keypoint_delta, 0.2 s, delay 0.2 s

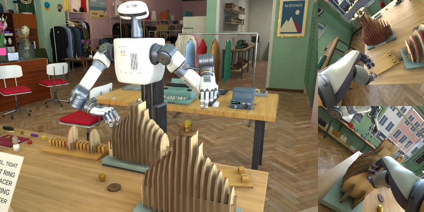R -221 452 1322, 48 86 -14, 82 -50 -27, 3, tips 16 42 122, 22 60 125, 4 59 123, -10 40 66, -21 39 59. L 206 337 1273, 0 100 0, 7 0 100, 23, tips 15 -28 124, 23 -66 126, 6 -66 125, -10 -40 66, -22 -39 60. Base. Camera 637, 0 26 97, 100 1 0

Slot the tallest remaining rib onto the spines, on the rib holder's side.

R500500500496502501504497498t499491502i501499500m501501502r500500500l500500500 L500500500500500504500500495t500501500i499500500m500500500r500500501l500500500 B500500500
